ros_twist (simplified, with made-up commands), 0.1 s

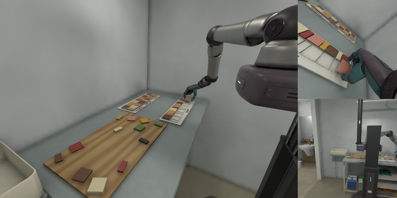R 404 -514 848, 16 0 -99, 99 0 16, 27, tips 15 18 124, 16 74 125, 7 45 63, -10 43 56, -22 42 51. Base. Camera 211 548 1212, 44 -83 -35, -88 -48 2

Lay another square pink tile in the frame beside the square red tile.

twist: {linear: {x: 0.005, y: -0.001, z: -0.004}, angular: {x: 0.00, y: 0.00, z: 0.00}}
gripper: {position: 0.012}
thumb: {thumb_x: 0.000, thumb_y: 0.000, thumb_z: 0.000}
index: {index_x: 0.000, index_y: 0.000, index_z: 0.000}
middle: {middle_x: 0.000, middle_y: 0.000, middle_z: 0.000}
ring: {ring_x: 0.000, ring_y: 0.000, ring_z: 0.000}
little: {little_x: 0.000, little_y: 0.000, little_z: 0.000}
cmd_vel: {linear: {x: 0.000, y: 0.000}, angular: {z: 0.00}}
